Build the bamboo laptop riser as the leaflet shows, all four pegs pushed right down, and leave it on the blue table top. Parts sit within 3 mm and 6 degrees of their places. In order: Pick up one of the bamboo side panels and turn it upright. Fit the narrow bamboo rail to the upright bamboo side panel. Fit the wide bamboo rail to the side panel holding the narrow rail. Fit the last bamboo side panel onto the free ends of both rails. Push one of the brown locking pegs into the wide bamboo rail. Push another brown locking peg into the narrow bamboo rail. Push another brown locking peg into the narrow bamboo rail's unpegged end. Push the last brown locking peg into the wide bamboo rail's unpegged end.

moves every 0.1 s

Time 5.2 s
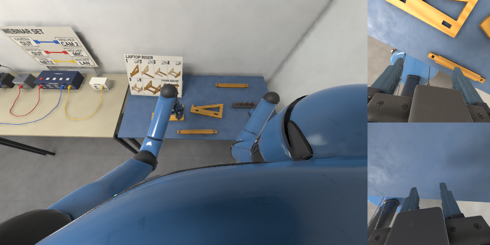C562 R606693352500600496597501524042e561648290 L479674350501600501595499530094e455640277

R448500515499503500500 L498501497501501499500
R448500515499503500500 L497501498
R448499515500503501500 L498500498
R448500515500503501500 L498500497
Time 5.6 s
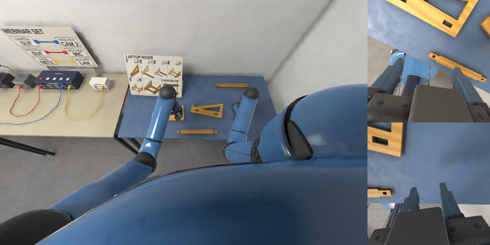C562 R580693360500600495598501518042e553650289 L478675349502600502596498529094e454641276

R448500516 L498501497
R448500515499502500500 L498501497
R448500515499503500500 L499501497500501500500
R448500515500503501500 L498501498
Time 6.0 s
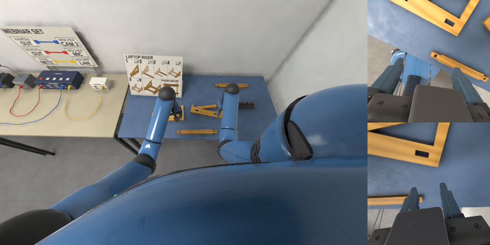C562 R556693367501600494599500515042e547649292 L477675348501600502596498529094e453641274

R447500515500503501500 L498500498
R447501514500503500500 L498500497501500499500
R448501514500503500500 L498501497
R448502514500503501500 L498501497
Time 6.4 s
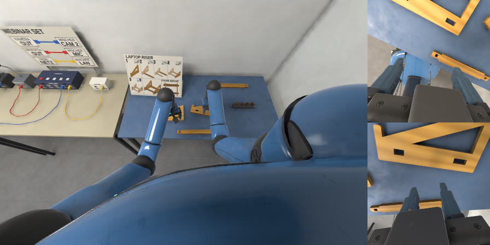C562 R533694373501600493600500510042e540648297 L476675347502600503596497528094e453642273

R447503514501503501500 L498500497500501500500
R447504514501503500500 L498500497
R448507514500503500500 L498501497
R449510513500503501500 L498501498
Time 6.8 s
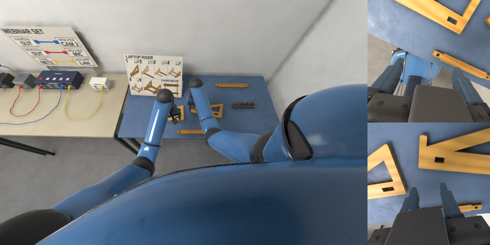C562 R512696378501600494600499506042e532644305 L475676346502600503596497528094e452643272

R454515512501502501500 L498500498
R461521510501502500500 L498500498
R472522507501502500500 L499500498
R484518504 L500500499501501500500
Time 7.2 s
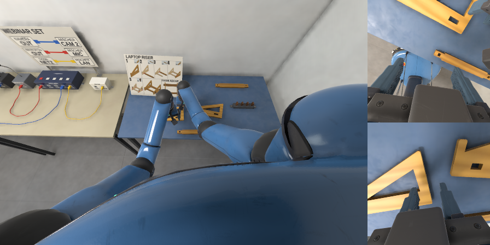C562 R494706382501600494600499502042e524638312 L475676345502600503596497527094e452644271

R493510501
R499504500 L500500499500500500500
hold
hold
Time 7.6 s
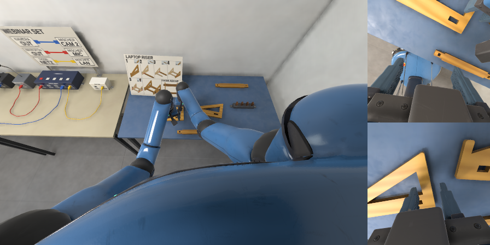C562 R493708383500600495600500502042e522637313 L474676345502600504596497527094e451644270

R500499499
R499499496
R498500493
R498505494501500500500
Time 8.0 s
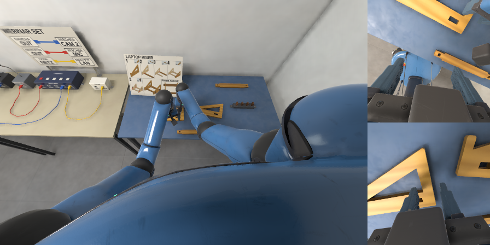C562 R493708381500600495600500502042e523638311 L475676345502600503596497527094e452644270

R498509496
R499509498
R500508500
hold
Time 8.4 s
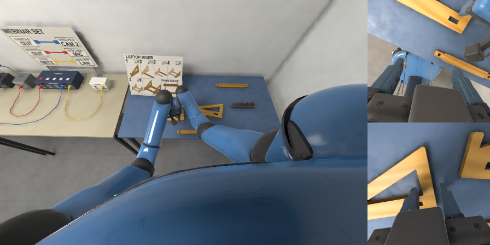C562 R492712380500600495600500502042e523639310 L475676345502600503596497527094e452644270

R500501500
R500500499500500500460
R500500499500500500460
R500499500500500500460
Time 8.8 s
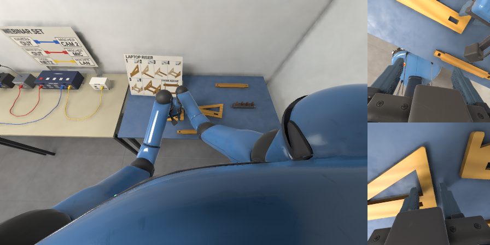C562 R492712380500600495600500502042e523639310 L475676345502600504596497527094e451644270

hold
hold
R500500500500500500472
hold
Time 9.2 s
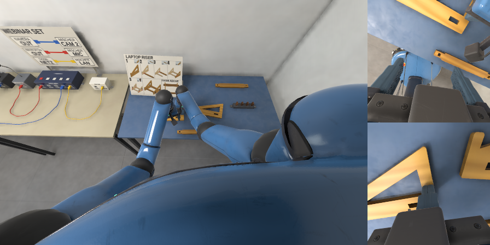C562 R492712380500600495600500502000e523639311 L475676345502600504596497527094e452644270

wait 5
R500500500500500500540
R500500500500500500540
R500500500500500500540
R500500500500500500540
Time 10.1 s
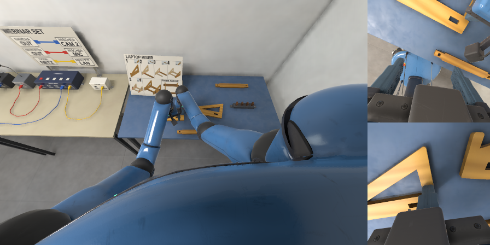C562 R492712380500600495600500502006e523639311 L475676345502600504596497527094e452644270

R500500499500500500540
R500500499500500500529
hold
hold
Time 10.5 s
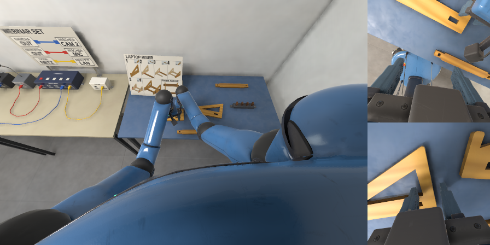C562 R492712380500600495600500502042e523639310 L475676345502600503596497527094e452644270

R500498500
R500495500
R500491500
R500487500
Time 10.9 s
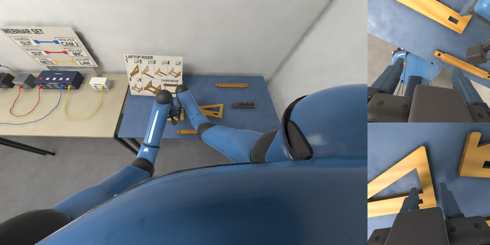C562 R492710380500600495600500502042e523639310 L475676345502600503596497527094e452644270

R500487500
R500491500
R500495500
hold
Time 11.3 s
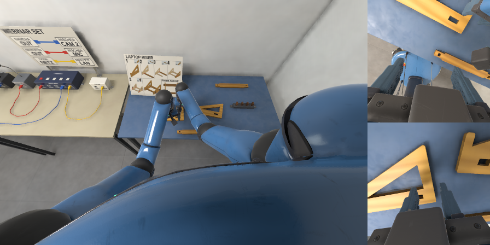C562 R492706380500600495600500502042e523639310 L475676345502600503596497527094e452644270

R500499500
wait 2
R500503499
R500508499500499500500
R500511499
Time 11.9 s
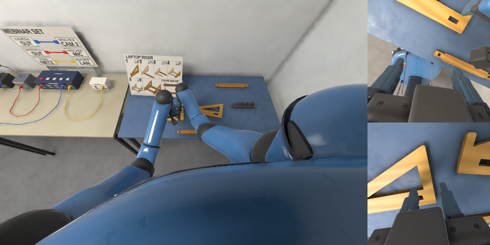C562 R492707380500600495600500503042e523639310 L475676345502600504596497527094e452644270

R500511500
R500510500
R500506500
R500502500
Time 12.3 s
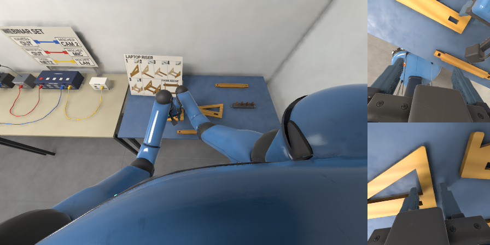C562 R492711380500600495600500503042e523639310 L475676345502600503596497527094e452644270

hold
R500500500499500500460
R500500500499500500460
R500500500500500500460
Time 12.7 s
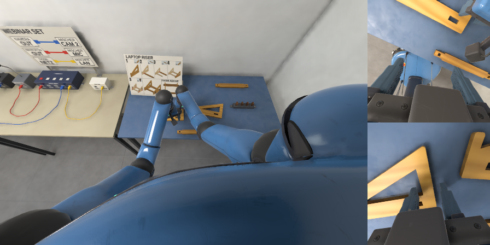C562 R492712380500600494600500503042e522638311 L475676345502600503596497527094e452644270

hold
R500499500500500500465
hold
hold
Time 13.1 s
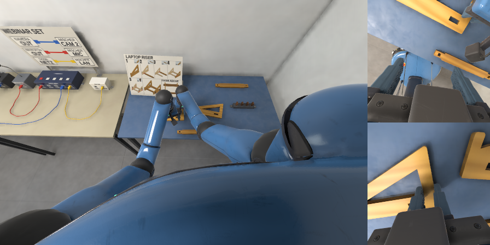C562 R492712380500600494600500503021e522638311 L475676345502600503596497527094e452644270

hold
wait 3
R500495499
R500490499
R500484500501500501500
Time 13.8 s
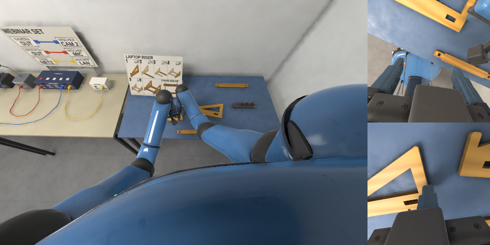C562 R492709380500600495600500503000e523639310 L475676345502600503596497527094e452644270

R500485501501499501500 L500499501
R500493500
R500499499500500500500
hold
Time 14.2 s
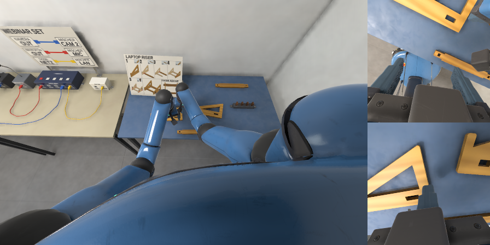C562 R492706380499600496600501504000e523639309 L475676345502600503596497527094e452644271

hold
R498500503500500500540
R497501506499500501540
R495503508499500500540
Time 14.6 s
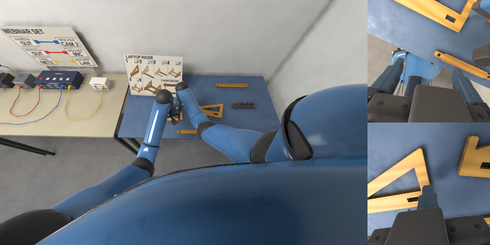C562 R491706381499600495600501504000e523638311 L474676345502600504596497527094e452644271

R493504509500499499540
R494504506500499499540
R496504502500500499540
R498502500500500500540
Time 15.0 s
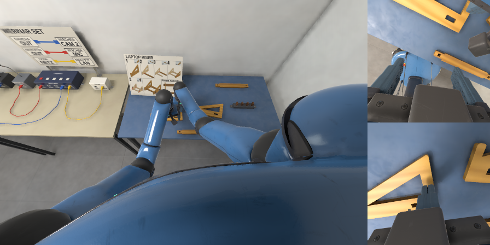C562 R489708384501600494600500504008e520635315 L475676345502600503596497527094e452644270

R500500499500500500540
R501499500501500500527
hold
hold
hold
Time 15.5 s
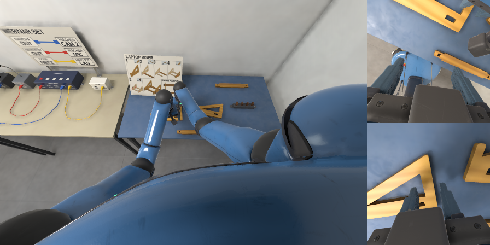C562 R489708384500600495600500504042e520635315 L474676345502600503596497527094e452644271

R499504500
R499508500
R500511500
R500512499
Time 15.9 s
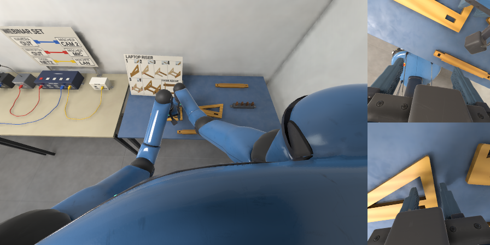C562 R489711384500600495600500504042e520634316 L475676345502600503596497527094e452644271

R500510500
R500507500
hold
hold
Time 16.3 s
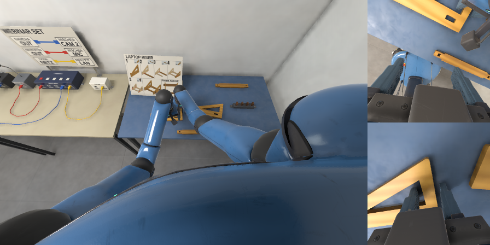C562 R489715384500600495600500504042e519634316 L475676345502600504596497527094e452644271

R500500500499500500460
R500500500499500500460
R500500500500500500460
hold
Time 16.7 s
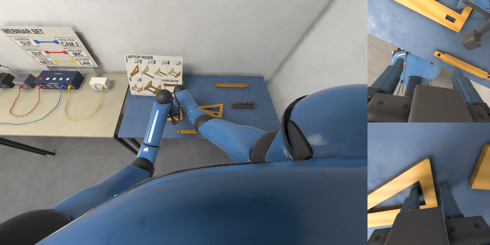C562 R489715384500600494600500504041e519633317 L475676345502600504596497527094e452644271

R500500500500500500465
hold
hold
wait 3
R500496500 L500500500500500500460
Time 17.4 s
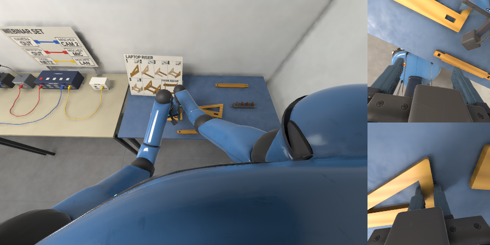C562 R489715384500600495600500504021e519633317 L475676345502600503596497527094e452644271

R500491500 L500500500500500500460
R500483500501499501500 L500499500500500500460
R500478501502499502500 L500499501500501500500
R500479502504497504500 L500498502500503500463
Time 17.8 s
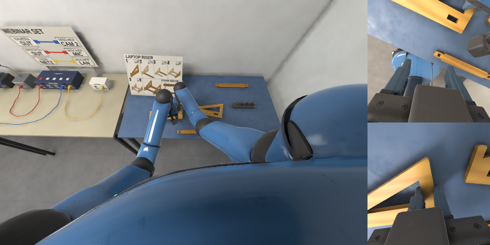C562 R489707385499600497600502506021e521636314 L475676345503600503597497526060e452643271

R500482504507494507500 L500497504500504500500
R500487505510493509500 L500497506500505500500
R500490507511492510500 L500496508500506500500
R500491507512491510500 L500496508500507501500
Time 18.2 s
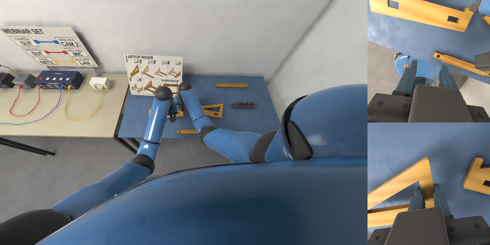C562 R489702387487599510598511517021e526641307 L474675348503600503598497519044e452642274

R499491506513491510500 L500496508500507501500
R499492505513491510500 L501496508500507500500
R499492505512491510500 L501496508500506500500
R499491506512491510500 L501496508500506501500
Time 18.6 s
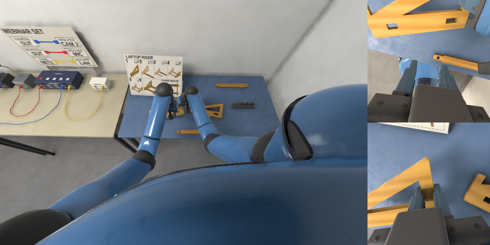C562 R488698390468591527591522536021e531646299 L475673352502600502600498508044e453640277

R500490506513492510500 L501496508500507501500
R500490505513492510500 L501496508499507500500
R499491504513491510500 L501496509500507500500
R499490504513491510500 L501496508500507501500
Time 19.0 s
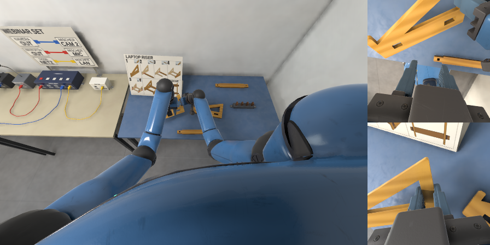C562 R488694392453580537583525550021e535649292 L475671356502600502600498498044e454637281

R499489504513492510500 L501496508500507501500
R499490503513492509500 L501495509500507500500
R499490503513492509500 L501496508500507500500
R500489503513492510500 L501496508500507501500
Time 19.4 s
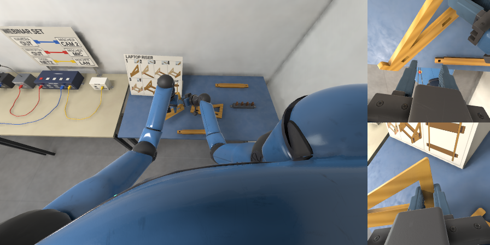C562 R488690394438564545572524565021e538650288 L475670359501600501599499487044e455634285

R500488503513492510500 L501496509500507501500
R499488502514492510500 L501496509500507500500
R499489502514493510500 L501496508500507500500
R499488502513493509500 L501496508500507500500
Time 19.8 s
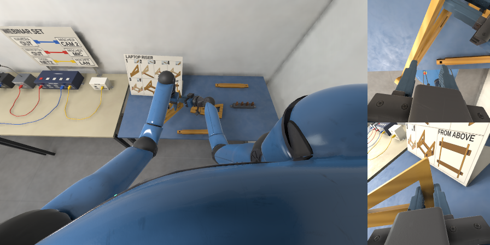C562 R487684395423541548558518579021e540651287 L476668364500600501597500475044e455631289

R499488501513493509500 L501496509500507500500
R499488501514493510500 L501497508500507500500
R500487501514493510500 L501497508500507500500
R499487500513493509500 L501497508500506501500
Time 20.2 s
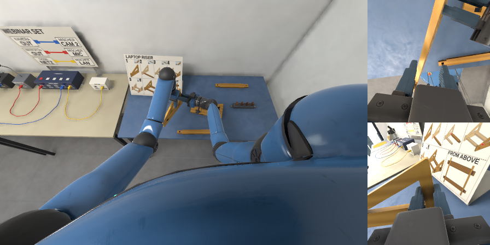C562 R487680396414522546549509587021e541650290 L476667367501600500594500465044e456628292

R499488500512493509500 L502498507500506501500
R500490500509495507500 L502499505500505500500
R500493500505498504500 L501499503500503500500
R500496500502499502500
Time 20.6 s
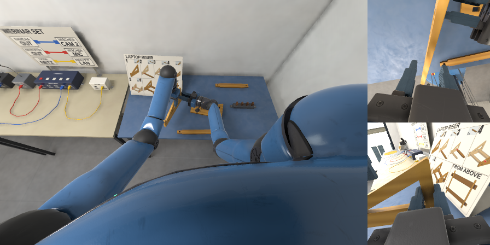C562 R487675396409506542542500591021e542649294 L477666370500600500591500459044e457625294

L500499500
R500500499500500501500
hold
hold
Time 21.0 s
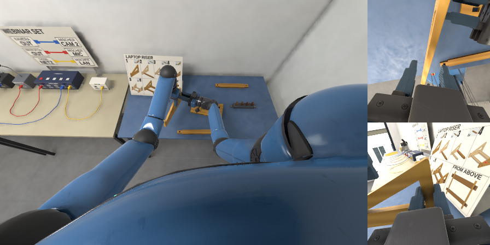C562 R487676396409505542542500591021e542648295 L477666370500600500591500459044e457625295

L500507500
L499515500
L499524499
L500530500
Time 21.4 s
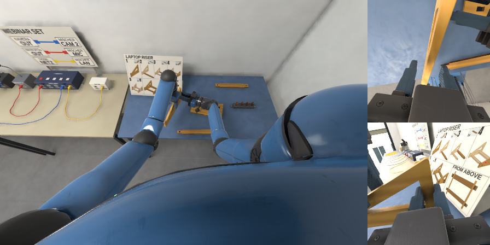C562 R487676396409505542542500591021e542648295 L477673370500600500591500459044e457626294

L500530500
L500525499
L500518499500500499500
L500510500
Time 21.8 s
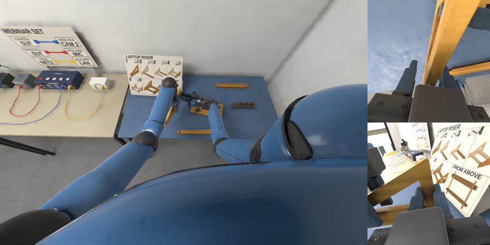C562 R487676396409505542542500591021e542648295 L477685370500600499591499459044e456627293

L500504500500500500500
hold
hold
L500499500500500500460
L500500499500500500460
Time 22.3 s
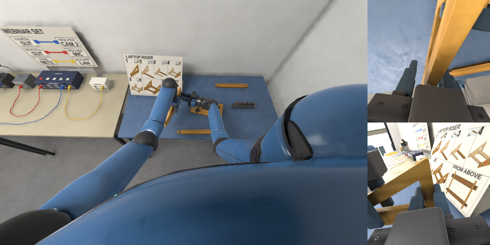C562 R487676396409505542542500591021e542648295 L477685370500600500591500459044e456627293

L500500499500500500460
hold
L500499500500500500463
hold
